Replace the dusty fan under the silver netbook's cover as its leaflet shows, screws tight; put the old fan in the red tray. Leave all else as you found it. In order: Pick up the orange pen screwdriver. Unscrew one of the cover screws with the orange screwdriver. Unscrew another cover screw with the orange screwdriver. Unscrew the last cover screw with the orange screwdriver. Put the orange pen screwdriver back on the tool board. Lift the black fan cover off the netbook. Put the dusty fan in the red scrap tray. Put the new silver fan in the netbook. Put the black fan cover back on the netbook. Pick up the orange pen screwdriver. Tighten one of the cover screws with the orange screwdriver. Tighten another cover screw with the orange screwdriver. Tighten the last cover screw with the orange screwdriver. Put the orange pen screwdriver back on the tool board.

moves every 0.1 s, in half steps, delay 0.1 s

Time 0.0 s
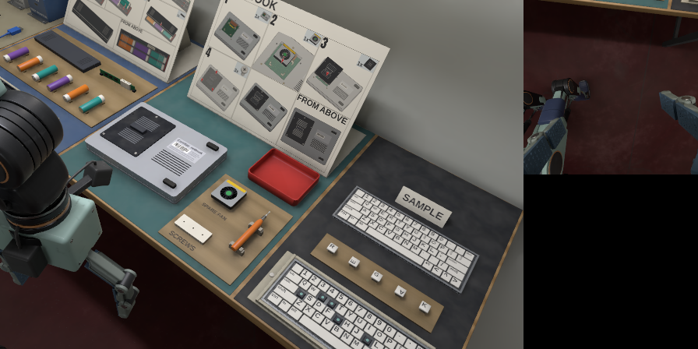C546 R450644325501600500596499473138e381521343

hold
B503498496
B510492485
B519484470
B527476456
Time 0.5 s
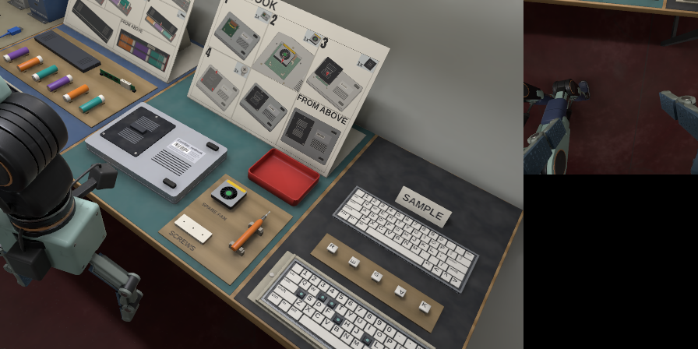C546 R453644324501600500595499470138e384521344

B533471447
B537467441
B538466439
B536467440
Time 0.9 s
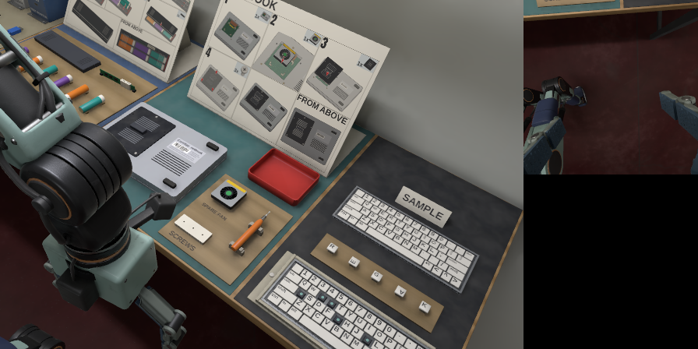C546 R469644315501600500589499455138e403521346

B532471446
B527476456
B519483469
B510491483
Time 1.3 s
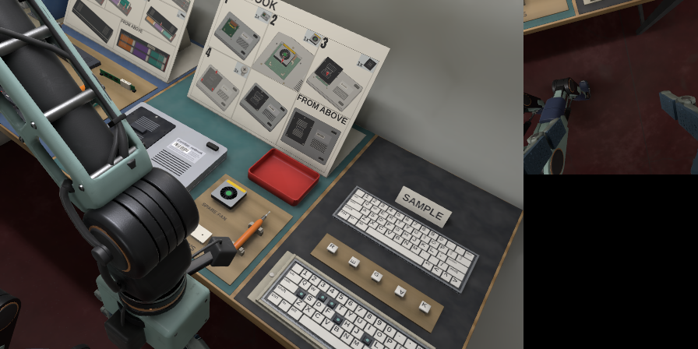C546 R483644304500600500581500442138e423521344

hold
hold
hold
hold
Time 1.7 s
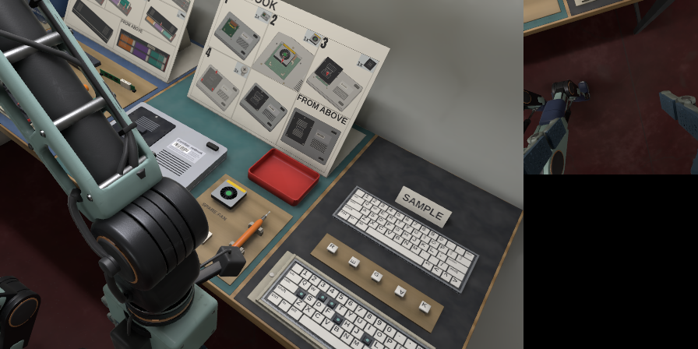C546 R484644302501600500580499440138e427521344

hold
R504502513501500499460
R509506527504500496460
R516514553510500493460
R524518576513500491460
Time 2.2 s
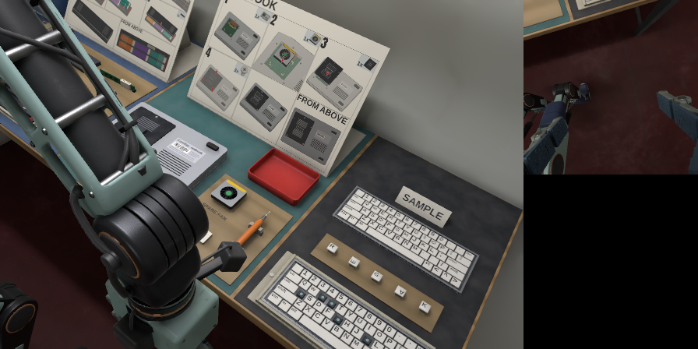C546 R485644305502600501580499440128e427521344

R528522592516500488460
R530524600518500487460
R532522599520500487460
R533522600520500487460
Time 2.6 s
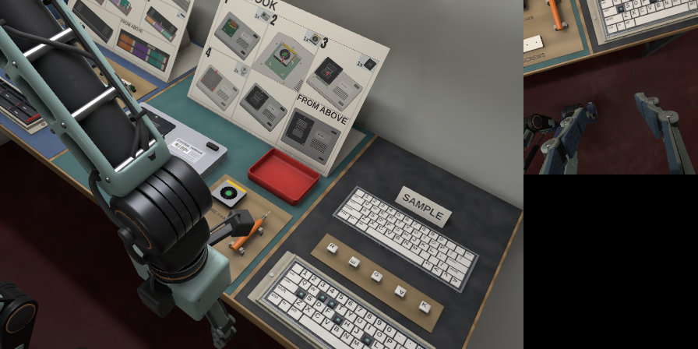C546 R491649324510599512580499440071e426521345

R533524600519500485469
R530524600518500487500
R531522602520500487500
R533522600520500487500e523516498
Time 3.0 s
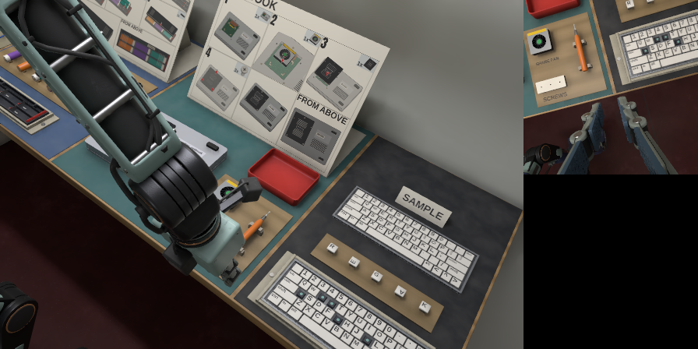C546 R497654343518595524580500440026e429522345

R532524599519500485500e527518497
R530524597519498485500e530522491
R525534577516500488500e539528486
R519542553512500492500e542532483
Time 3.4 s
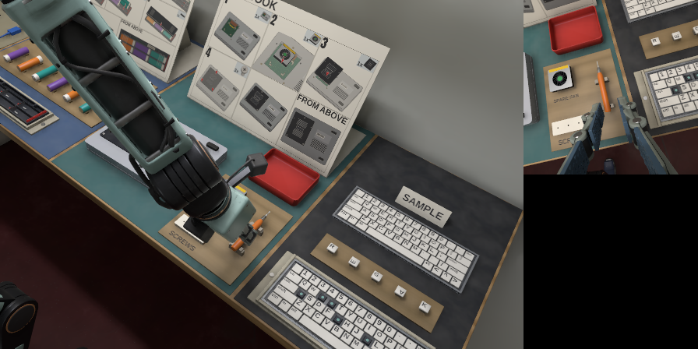C546 R505660368528588538581500441026e435526345

R512540530506500495500e536530483
R507532513
R504516502
hold
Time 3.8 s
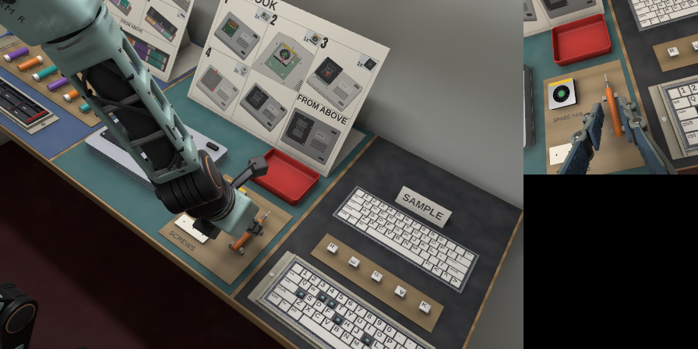C546 R508668376531585542580500440026e442533343

hold
hold
R499508499
R499516499
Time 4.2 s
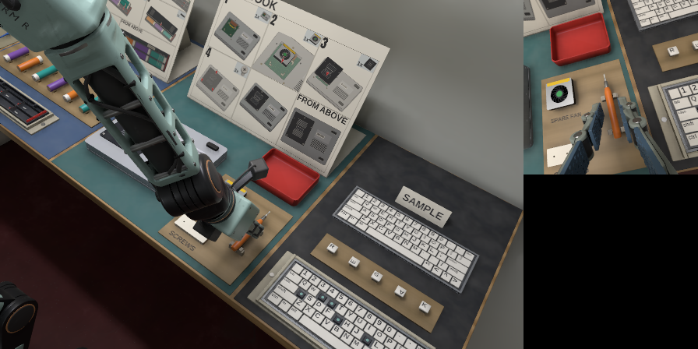C546 R508669376532585542580500441026e443533342

R497522500
R499524499500502500500
R499522499
R499518499500500500483
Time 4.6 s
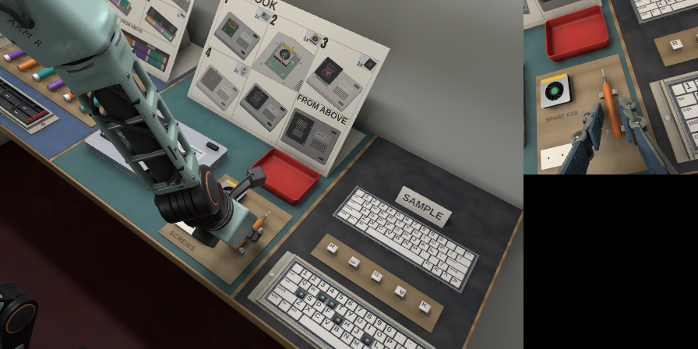C546 R507674376532585542580500440026e445536341

R500510500
hold
hold
hold
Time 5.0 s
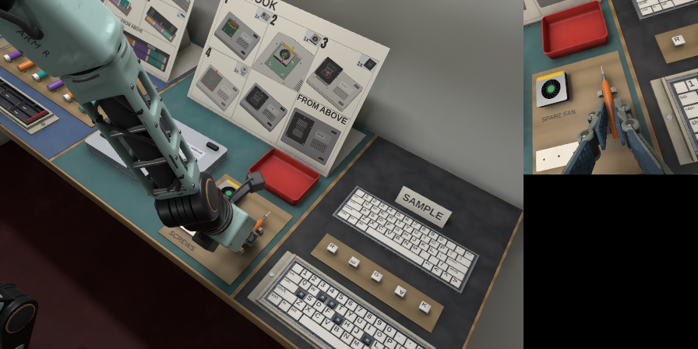C546 R507676376532585542580500440012e447537341

hold
R499498501
R499486501
R500472500
R500452500493498504500
R499442501483494508500
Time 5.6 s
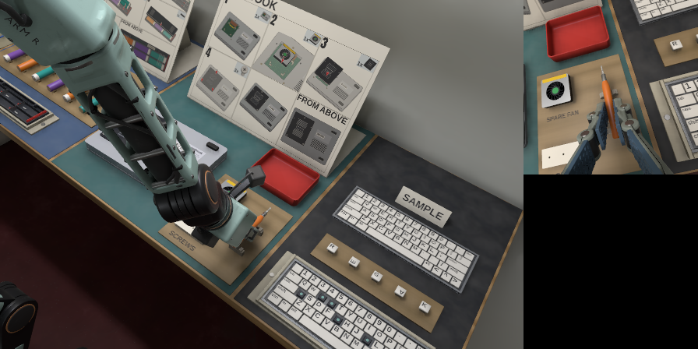C546 R507671376531585542580500440012e445535341

R500456503470490512500
R500478503458488517500e469494613
R501490504451486521500e477514617
R501490501444484522500e484534624
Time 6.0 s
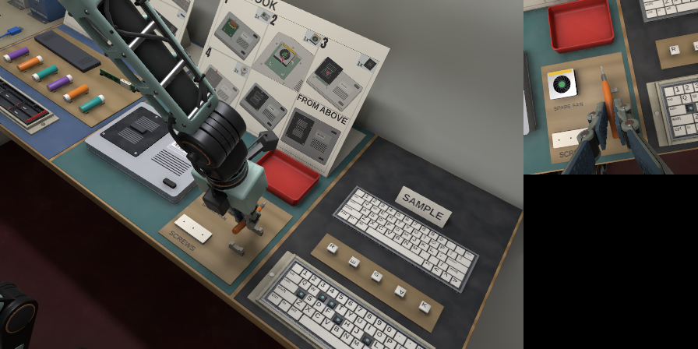C546 R507663377520595522585495448012e436530358

R503488500438482522500
R503488500437482523500
R503486500435482524500
R503486503434482523500
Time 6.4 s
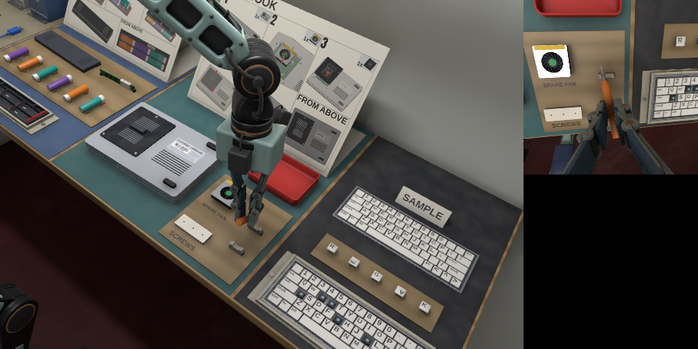C546 R507660377502598481593491463012e434539383

R501486504435482522500
R501486504437482523500
R503490503440482523500
R503502503448484521500
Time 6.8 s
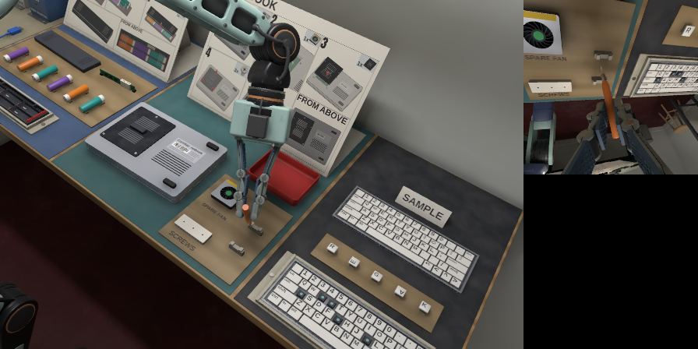C546 R508657378492578438598494480012e437561401

R500514503460488515500
R499526501478494509500
R499528499
R500522497
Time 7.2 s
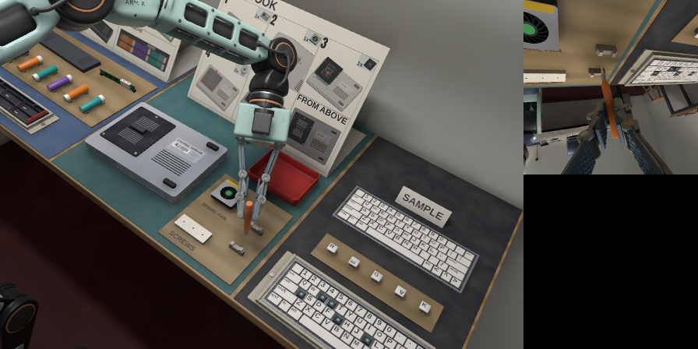C546 R508660379490560421599500488012e440580407

R500516500
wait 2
R500506500
hold
R500506500510500499500
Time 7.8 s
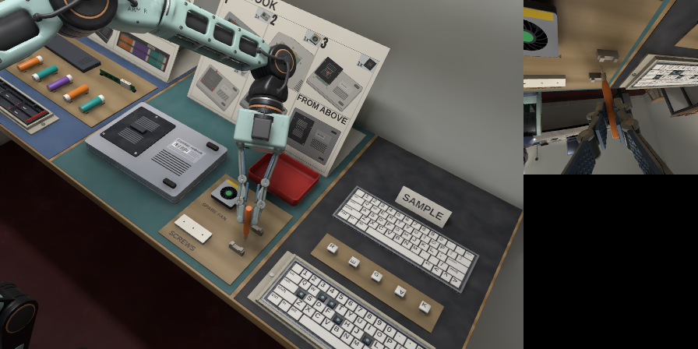C546 R508662378490560421599500487012e441583407

R500506500518500499500e487462498
R499506501526498498500
R499508501530498497500
R499508501533500497500
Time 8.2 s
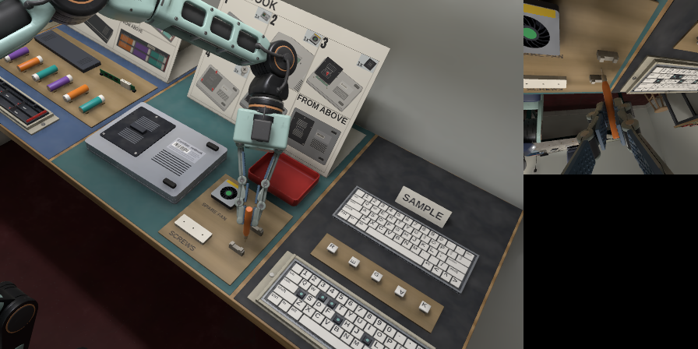C546 R508662378491568428599500488012e439576406

R499508501535500497500
R500508500537500496500
R499508499538500497500
R497508500538500497500
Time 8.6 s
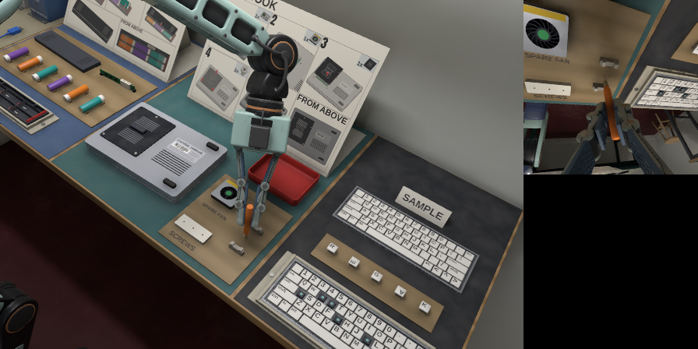C546 R508662378494584447599499488012e438560400

R497508500540500496500
R497510500538500497500
R499510499537500499500
R499510499533500497500
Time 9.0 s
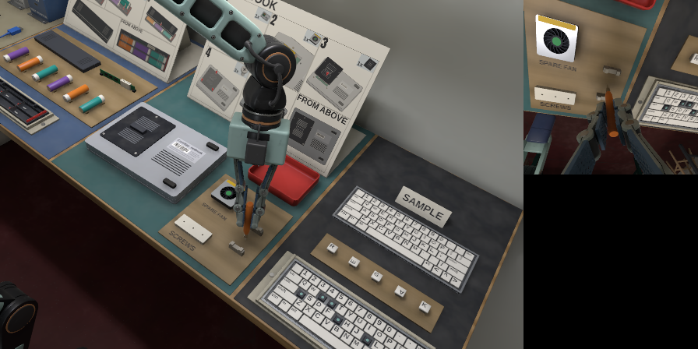C546 R508662377497596472599500488012e438547388

R497508497530500497500
R497508497527500497500
R499508499523500498500
R499508499513500499500
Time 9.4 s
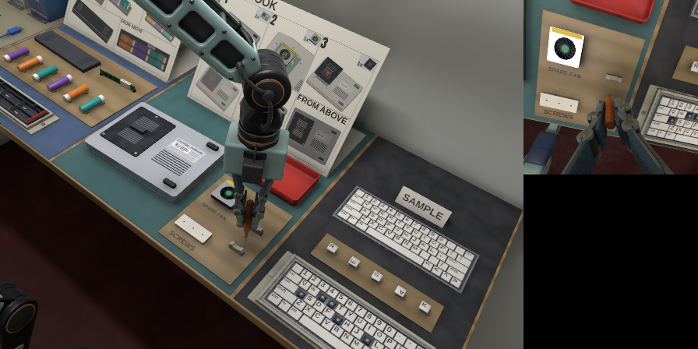C546 R508663377500600494599499488012e439539376

R499506501
R499506501
hold
hold
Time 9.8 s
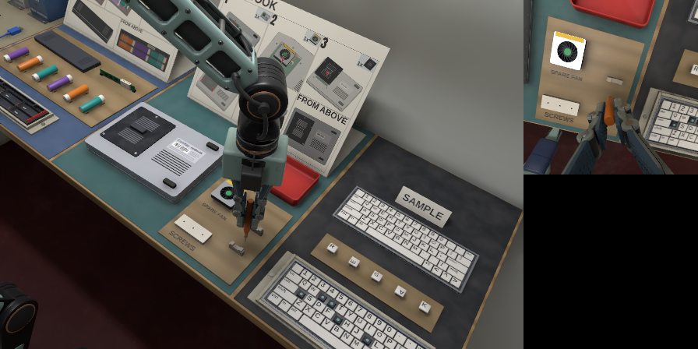C546 R508663377501600500599499488012e440538372

R497504494
R498502489501500501494
R498502491501500501494
R499502496499500501494
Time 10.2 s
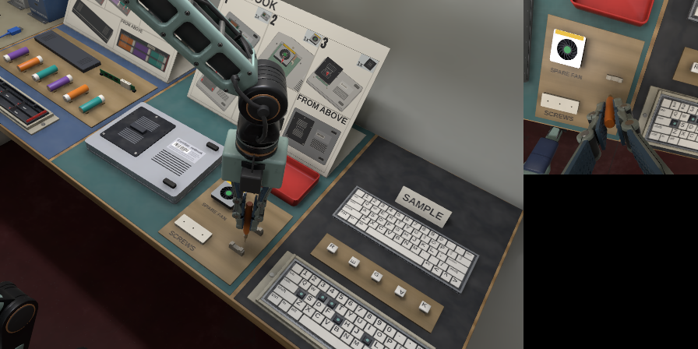C546 R508663375500600501599500488012e440538372

hold
R500500500
R500486500
R500468500
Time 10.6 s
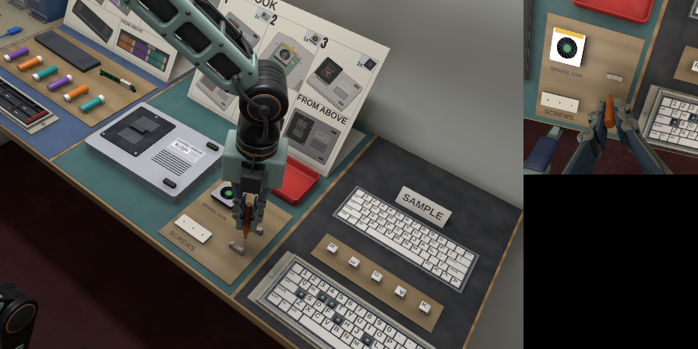C546 R508663375500600500599500488011e440538372

R500452500
R497446503500502500500
R482452513500508500500
R468464527500512500500
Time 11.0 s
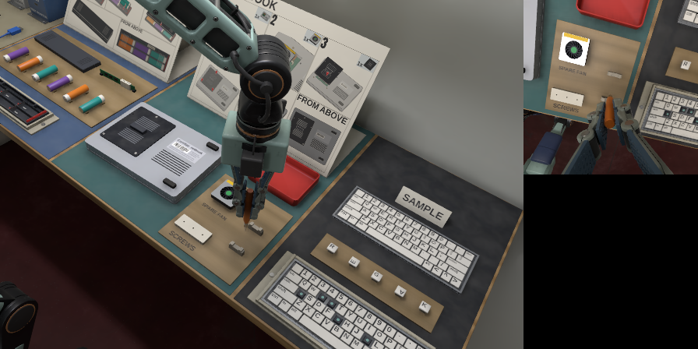C546 R507652376500600500599500487011e436533370

R453480538500514500500
R446494542499516501500e459482524
R439500546499516501500e458484525
R434500553500516500500e455482519
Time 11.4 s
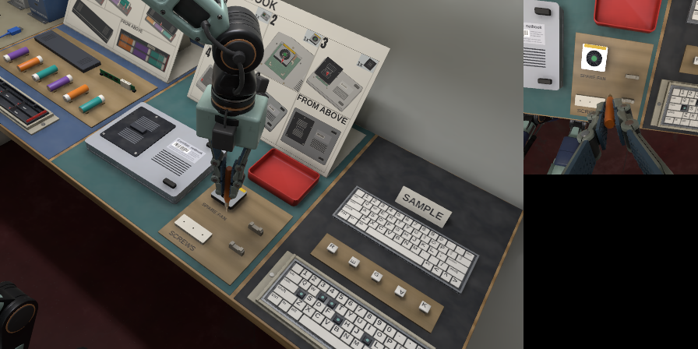C546 R497649384500600500597499476011e427528373

R428500555501516501500
R427500557501516501500
R424500559499516501500
R423500561499516501500
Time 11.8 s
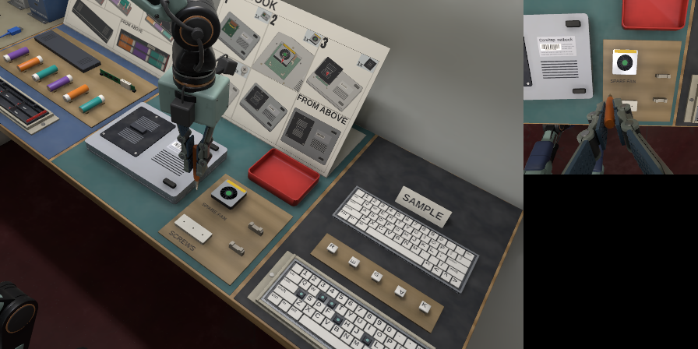C546 R481649396500600500593500464011e417524377

R424500559501516501500
R427500557501516501500
R428498555500516500500
R430500554500516500500
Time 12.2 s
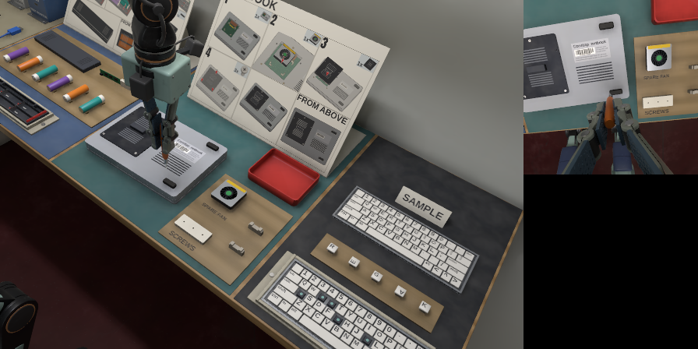C546 R464649410500600500588500452011e407521380

R436500548501516501500
R445502543500516503500e467500514
R452506539501516501500
R459512532500514500500
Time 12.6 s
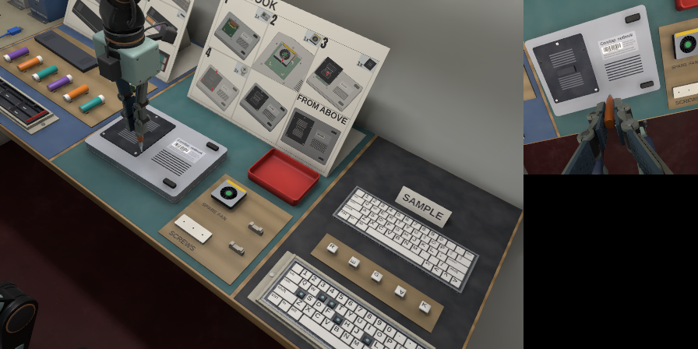C546 R451649420500600500581500442011e398520382

R477516519500508500500
R493516507
R500510500
hold
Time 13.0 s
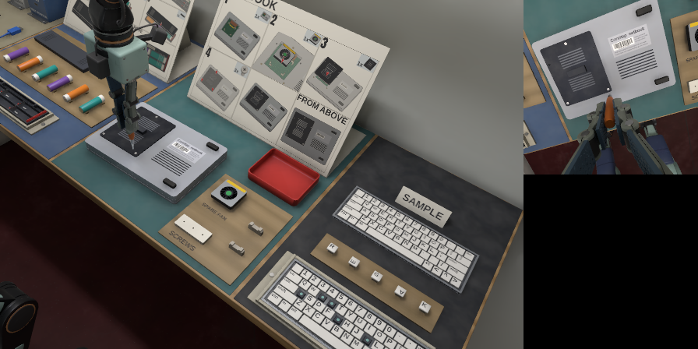C546 R447652424500600500578500438011e396521385

hold
hold
R500500508500546500500
R499502514499594499500
R499504514499610499500
